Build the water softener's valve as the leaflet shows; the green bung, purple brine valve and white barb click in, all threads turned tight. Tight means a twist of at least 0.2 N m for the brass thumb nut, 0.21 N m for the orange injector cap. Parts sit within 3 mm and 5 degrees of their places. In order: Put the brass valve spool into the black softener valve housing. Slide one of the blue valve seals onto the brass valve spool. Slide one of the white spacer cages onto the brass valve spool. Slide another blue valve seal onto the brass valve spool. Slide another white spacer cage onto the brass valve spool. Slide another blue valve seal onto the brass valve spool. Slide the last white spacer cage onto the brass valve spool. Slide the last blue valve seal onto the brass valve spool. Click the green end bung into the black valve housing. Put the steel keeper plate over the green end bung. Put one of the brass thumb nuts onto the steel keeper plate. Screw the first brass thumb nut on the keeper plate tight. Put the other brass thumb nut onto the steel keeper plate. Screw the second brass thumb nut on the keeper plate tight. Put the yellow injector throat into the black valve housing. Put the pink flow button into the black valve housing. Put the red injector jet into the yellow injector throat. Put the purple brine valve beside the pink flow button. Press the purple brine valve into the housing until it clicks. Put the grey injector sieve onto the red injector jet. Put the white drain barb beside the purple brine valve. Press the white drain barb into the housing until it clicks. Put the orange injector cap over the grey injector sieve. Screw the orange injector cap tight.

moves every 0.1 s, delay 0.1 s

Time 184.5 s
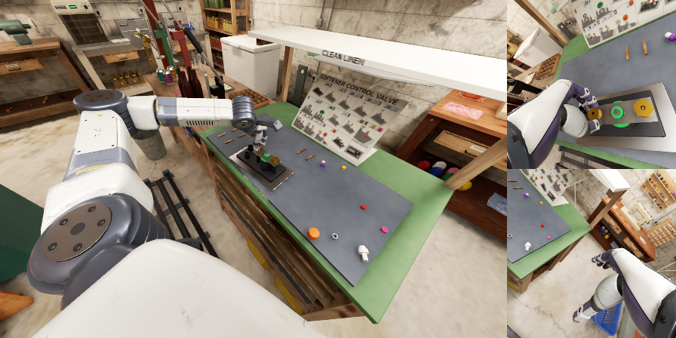C546 R607552226500600500560500580096t515488623i521606624m504606625r487607622l472604602e598540132 L507610383499600499453499412017t515470624i525439625m507439624r490460559l479461553e415552340 E537547

L500500500500544499500
L501500499500542499500r499499499l500499499
L501500499500542499500
L500500499500544499500
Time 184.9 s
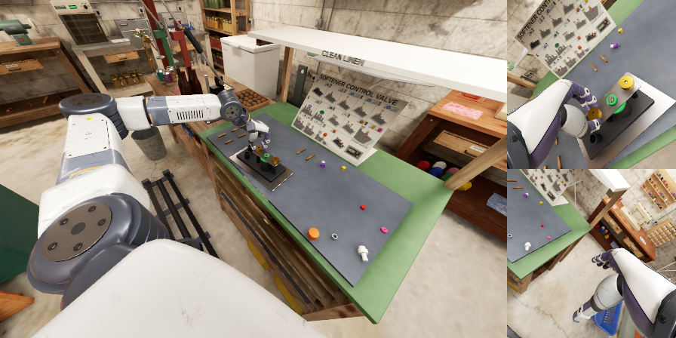C546 R607553226500600500560500580096t515488623i521606624m504606625r487607622l472604602e598540132 L507610383499600500411499454017t515470624i525439625m507439624r490459557l479459552e411553338 E537547

L500500499500544500500r500499499l500499499
L500500499500548500500e525511514
L500500499500555500500
L500500498500547499500
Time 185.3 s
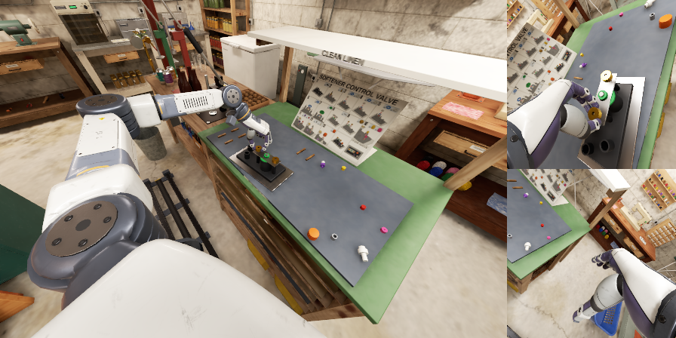C546 R607552226500600500560500580096t515488623i521606624m504606625r487607622l472604602e598540132 L507610383499600500401499513017t515470624i525439625m507439624r490458556l478458551e418555342 E537547

L500499498500527499500t502476492i497513495m499510496r500499499
L500499498500509500500t503474491m499511496
Lt503473490i497514495r500499500
L500500499m499511495
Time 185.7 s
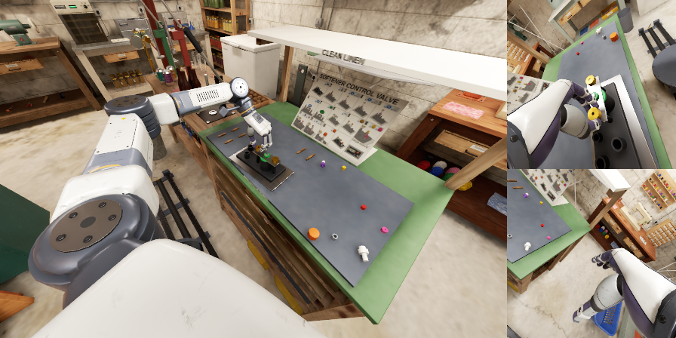C546 R607552226500600500560500580096t515488623i521606624m504606625r487607622l472604602e598540132 L507610382501600500416501554017t515471624i524439625m506439624r490457555l478458551e426557346 E537547

Lt503479493i498510496m500508496
L500500499500495500500t501493498i499504499m500503499
L500500499500487500500t500501500i500499500m500499500
L500500500501470501500t500503500i500497500m500497500
L499500501501454501500t501504500i500494500m500495500
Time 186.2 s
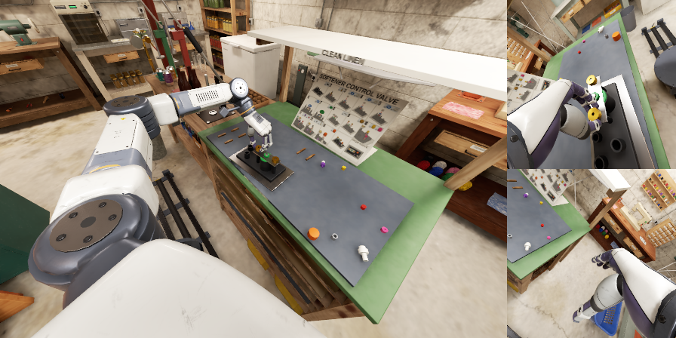C546 R607552226500600500560500580096t515488623i521606624m504606625r487607622l472604602e598540132 L507610382500600499412501548019t514473624i524439625m506438625r490457556l478458551e425557346 E537547

L499500501501449500500e467491483
L500499500501452499500i500496500r500501500
L501499500501455499500t500499500m500498500r500501502l500501501
L501500500500457500500r500502506l501502505
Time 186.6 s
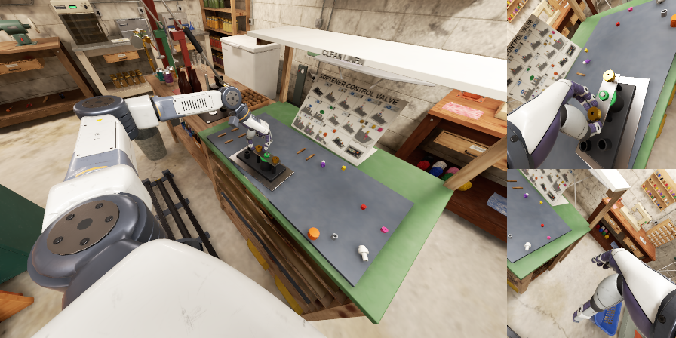C546 R607552226500600500560500580096t515488623i521606624m504606625r487607622l472604602e599540132 L507610383499600500401499488028t515476624i524433625m506434625r490457556l478458551e414555340 E537547

L500500500500458500500i499500500r500500505l500502504
L500500500500457500500i499500500m500499501r500501503l501502506
L500499501501454500500r500500502
L500499501501450500500r500500502l501500504
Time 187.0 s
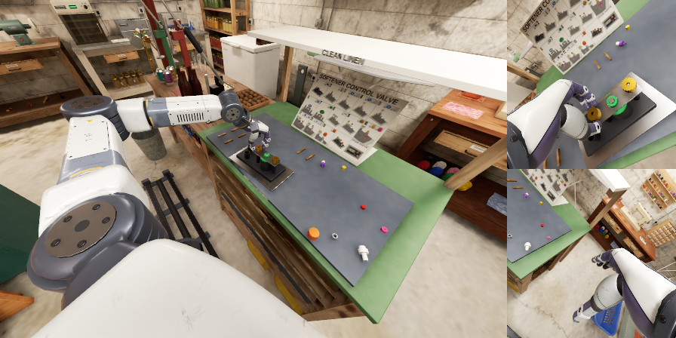C546 R607552226500600500560500580096t515488623i521606624m504606625r487607622l472604602e599540132 L507610383499600499424499435028t515475624i524432625m506432625r490459561l478461555e411554338 E537547

L500499501501446500500r500500503l500500502
L500500501501442500500
L500501501500439501500r500500502e548500524
L500500500500438501500r500501502
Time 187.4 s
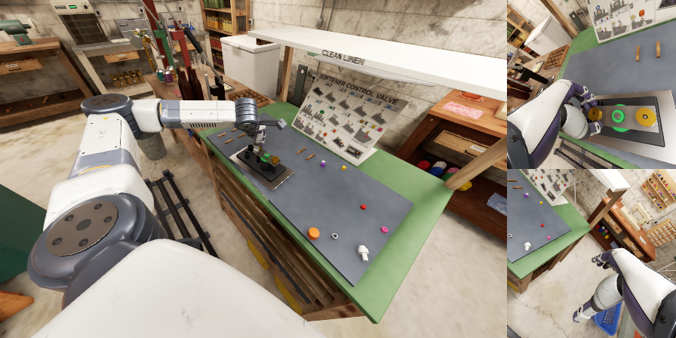C546 R607552226500600500560500580096t515488623i521606624m504606625r487607622l472604602e599540132 L507610383500600500474500403028t515475624i523432625m506431626r490459564l479461559e420555343 E537547

L500499500500438501500
L500501499500440501500e552499515
L500501499499458502500
L500500499499480502500e520492505
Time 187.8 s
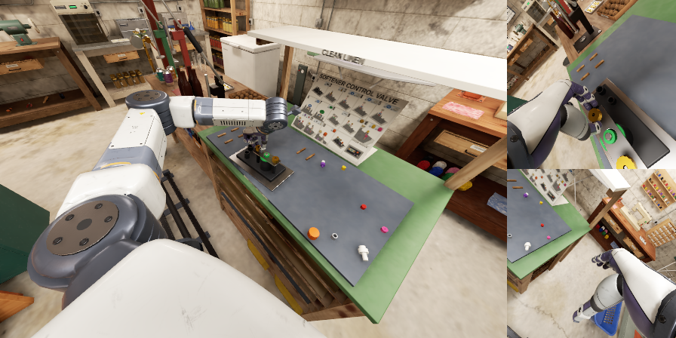C546 R607552226500600500560500580096t515488623i521606624m504606625r487607622l472604602e598540132 L506610383502600501562499422029t515475624i523432625m506431626r490460566l478461559e439556351 E537547

hold
hold
hold
L500500500t500495500i500504500m500506500
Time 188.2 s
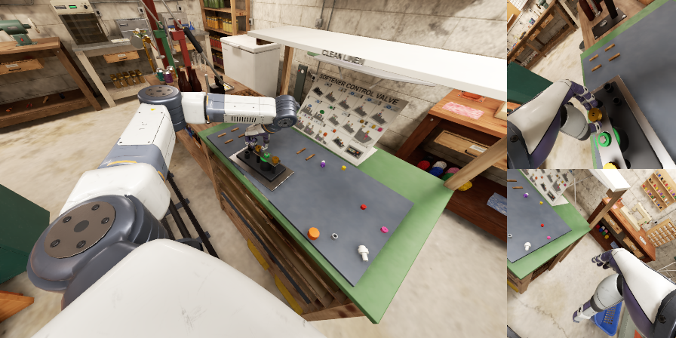C546 R607552226500600500560500580096t515488623i521606624m504606625r487607622l472604602e598540132 L506610383500600500575500434029t515475624i523432625m506431626r490460566l478461559e444553352 E537547

Le500495499
L500500500500501500500t501500500i500504500m500506500
Lt500501500i500505500m500504500e500494500
L499500500500502500500t501493499i500502500m500503499
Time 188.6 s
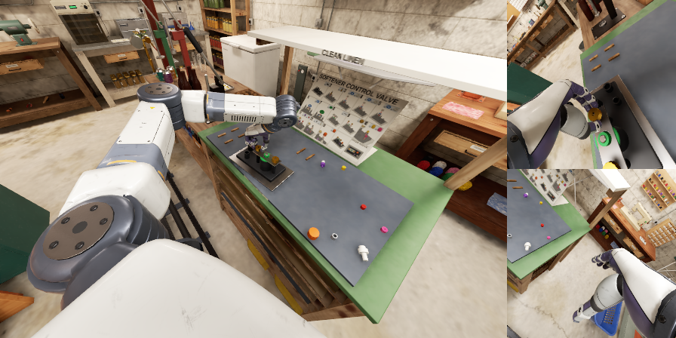C546 R607552226500600500560500580096t515488623i521606624m504606625r487607622l472604602e598540132 L506610383500600500575500433022t515474625i523436625m506437626r490460566l478461559e444552352 E537547

L500500500500506500500t501483496i499505498m500506497r500500497l501499498
L500500500500525500500t502479494i499505497m500507496
L500500501500546500500t501479493i499507497m500508496r500500497l501499497
L499500501500559499500t502479493i499509497m500509496r500500497
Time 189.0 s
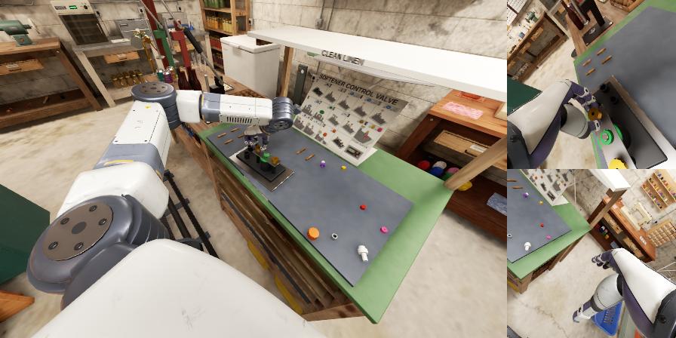C546 R607553226500600500560500580096t515488623i521606624m504606625r487607622l472604602e598540132 L506610383500600500559500419018t515471624i523437625m506438625r490460564l479460557e441552351 E537547

L499500501500562499500t502477492i499510497m499511495r500500497l500500498
L500500501500563499500t502474491i498511497m499512495r500500497l500500498
L501500501500562500500t502473490i498512496r500500497l500500498
L500500501500556499500l500499498
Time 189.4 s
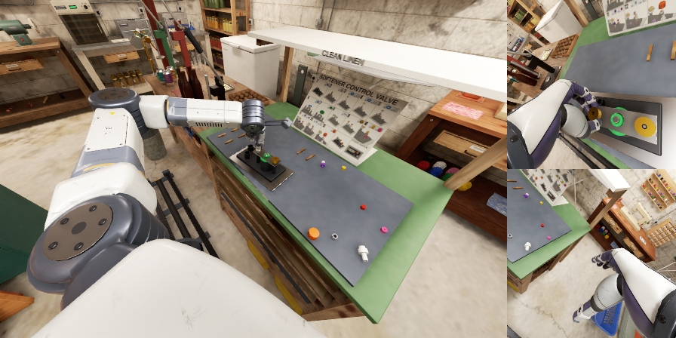C546 R607552226500600500560500580096t515488623i521606624m504606625r487607622l472604602e598540132 L507610383499600499479499402017t516471624i524438625m505439625r490460560l479460555e422552344 E537547

Re500500500 L500500501500551499500r500499497l500499498e475498485
L500500501500547498500
L501500500500544499500t501474490l500499498
L501500500500542499500r499499499
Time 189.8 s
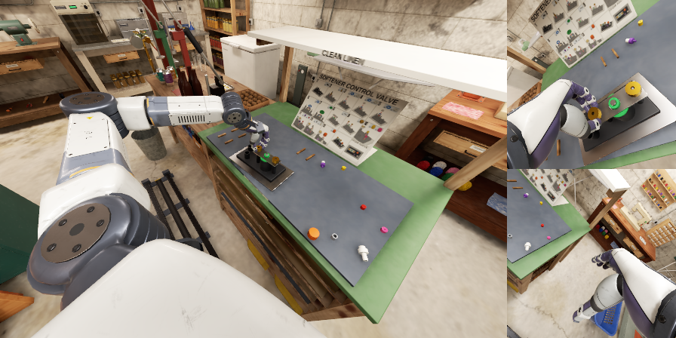C546 R607552226500600500560500580096t515488623i521606624m504606625r487607622l472604602e598540132 L507610383499600500422499437017t516470624i524438625m505439625r491459557l479459552e412552338 E537547

L501500500500542499500
L501500500500542499500
L501500500500544499500m500512494r500498499e519510511
L500500500500549500500
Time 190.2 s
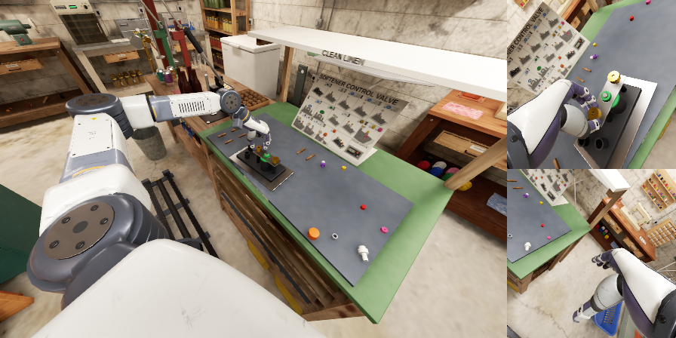C546 R607552226500600500560500580096t515488623i521606624m504606625r487607622l472604602e598540132 L507610383500600500402500482017t515470624i524438625m505439625r490458557l478458551e413553339 E537547

L500500499500555500500
L501499499500548500500
L501499499499527500500
hold
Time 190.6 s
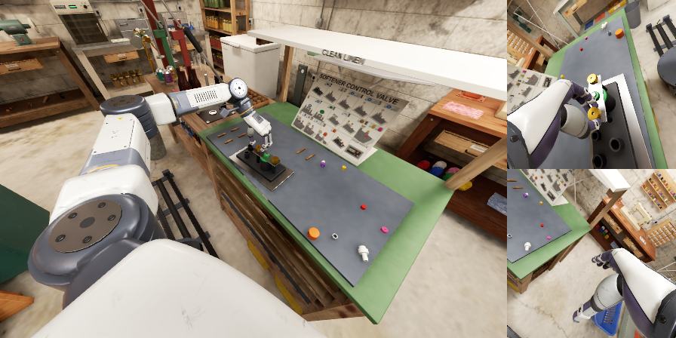C546 R607552226500600500560500580096t515488623i521606624m504606625r487607622l472604602e598540132 L507610382500600500414500551017t515470624i524438625m506439625r490457556l478458551e424557345 E537547

L500499499500501500500
hold
L501499499500499500500t502480493i498509497m500509496
L501499499500495500500t500493498i499503499m500503499
L501499499501488500500t500501500i500499500m500499500
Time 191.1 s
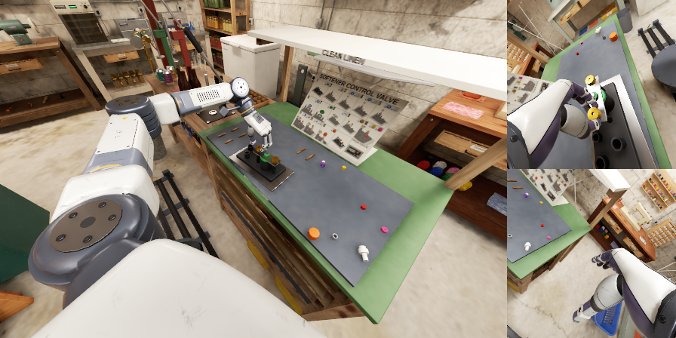C546 R607552226500600500560500580096t515488623i521606624m504606625r487607622l472604602e598540132 L507610383500600500415501553017t514470624i524438625m506439625r490457556l478458551e427557346 E537547

L500500500501471501500t500503500i500497500m500497500
L500500501500455501500t501503500i500495500m500496500
L499500500500449500500
L499499500501451499500i500499500
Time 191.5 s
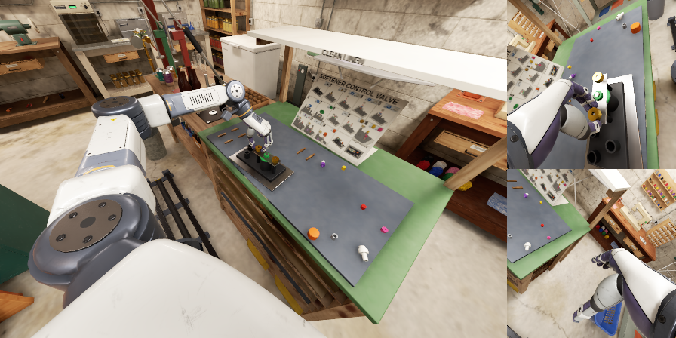C546 R607552226500600500560500580096t515488623i521606624m504606625r487607622l472604602e598540132 L507610383499600500402499521024t514474624i524435625m506436625r490457556l478458551e419557343 E537547

L500500500501455499500m500498500r500502502l500501502e481492489
L501500501500457500500i500499500r500501504l501502503
L501500500500458500500i500499501m500498500r500502507l501502505
L500501500500457500500i500498501l500501503
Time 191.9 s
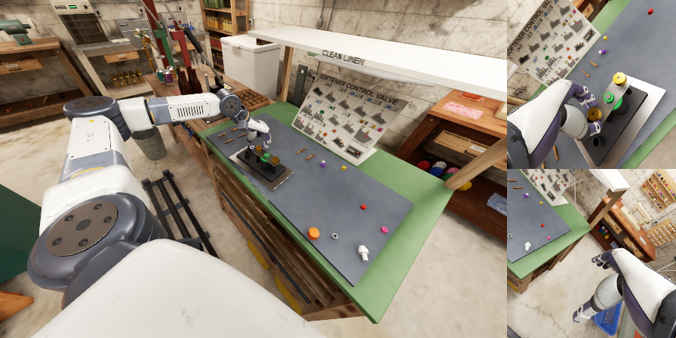C546 R607552226500600500560500580096t515488623i521606624m504606625r487607622l472604602e598540132 L507610383500600500409499460027t514475624i524434625m506433625r490458558l478459553e411554338 E537547

L499500501501454500500r500500504
L500499501501451500500r500500502l500500502
L500499501501446500500r500500502
L500500501500442500500
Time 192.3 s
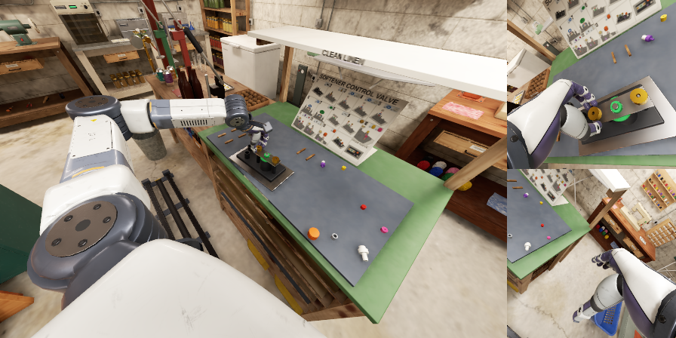C546 R607552226500600500560500580096t515488623i521606624m504606625r487607622l472604602e599540132 L507610383500600500448500414028t514475624i524432626m506432625r490459564l478460556e414554340 E537547

L500501501500439501500r500500502l500500502e546503523
L500500500500439501500r500501501
L500500500500438501500t501499500e557502520
L499501499499440501500e552499515
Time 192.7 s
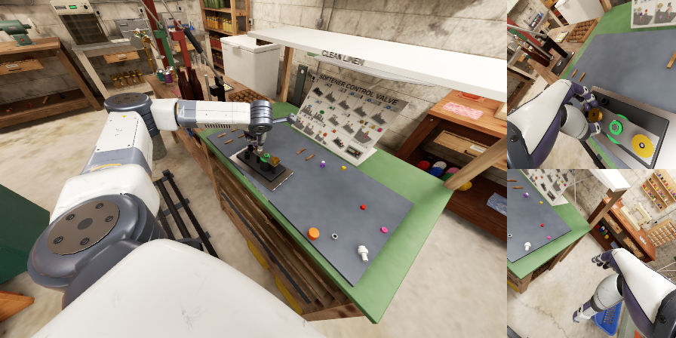C546 R607553226500600500560500580096t515488623i521606624m504606625r487607622l472604602e598540132 L507610383501600500525500403029t514475624i524432626m506432625r490459566l478461559e429556348 E537547

Re502502501 L500500499499457502500e538494511
L500500499499479502500
hold
hold
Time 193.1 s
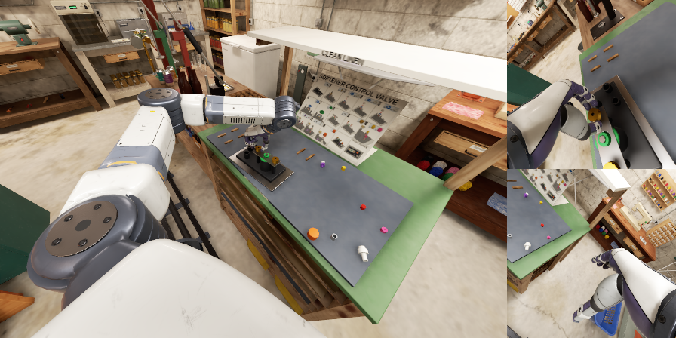C546 R607552226500600500560500580096t515488623i521606624m504606625r487607622l472604602e598540132 L506610383500600501575500434028t515475624i524432626m506432625r490460566l478461559e444555352 E537547

hold
Lt499500500i500506500m500504500
L500500500500501500500e499495501
Li500506500m501504500e500492500
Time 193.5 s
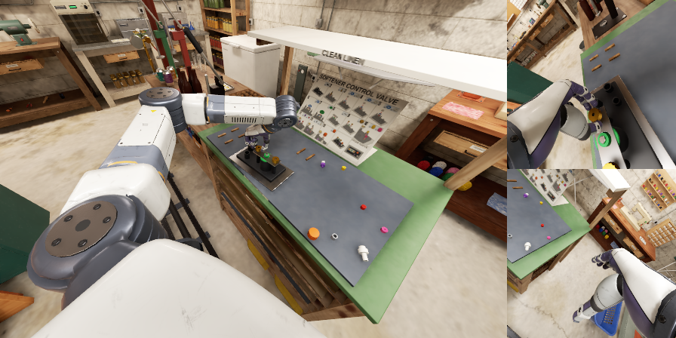C546 R607552226500600500560500580096t515488623i521606624m504606625r487607622l472604602e599540132 L506610383500600500575500434027t515475624i524433626m506432625r490460566l478461559e444555352 E537547

L499500500500502500500i500504500m501504500
L500500499500502500500t500495499i500503499m500501499
L500500500500506500500t501485496i499507497m499505497r500499498l501500498e497496499
L500500500500525500500t501484496i499508497m499505498r500500497
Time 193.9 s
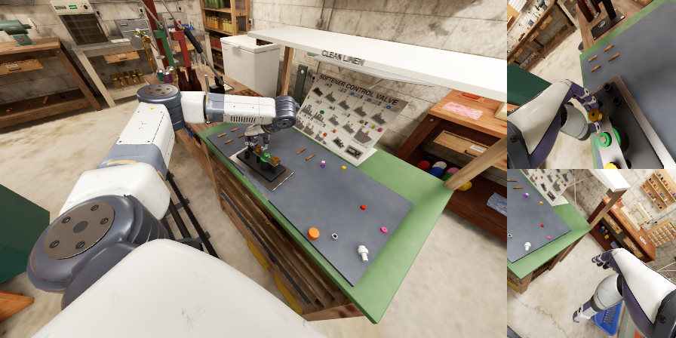C546 R607552226500600500560500580096t515488623i521606624m504606625r487607622l472604602e599540132 L506610383500600500574500433022t515475624i524438626m507437625r490460566l478461559e444553352 E537547

L500500501500546500500r500500497l501499497
L499500500500559500500t502484495i498509497m500505498r500500497
L499500500499562499500t502481494i498510496m500506497r500500497l500500498
L500500500499563499500t501479493i498511496m500508497r500500497l500500498
